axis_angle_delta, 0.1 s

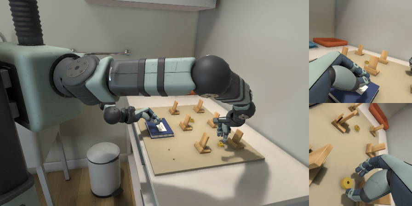R 487 -503 56, 0 0 -100, 87 49 0, 38, tips 12 14 105, 20 65 106, 6 65 105, -8 34 55. L 397 -242 89, 33 -82 -46, -94 -25 -23, 0, tips 12 -33 105, 17 -40 105, 3 -41 105, -10 -42 102. Base. Camera -233 -599 472, 79 48 -38, 53 -85 4

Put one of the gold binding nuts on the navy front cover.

right position: 0.0 0.0 -0.1; rotation: -0.31 -0.46 -0.83 0.2; gripper: 3.8; thumb: 0.0 0.0 0.0; index: 0.0 -0.1 0.0; middle: 0.0 0.0 0.0; ring: 0.0 0.0 0.0
left position: 0.0 0.0 0.0; thumb: 0.0 -0.4 -0.1; index: 0.0 0.1 0.0; middle: 0.0 0.1 0.0; ring: 0.0 0.0 0.0
base: 0.0 0.0 0.0
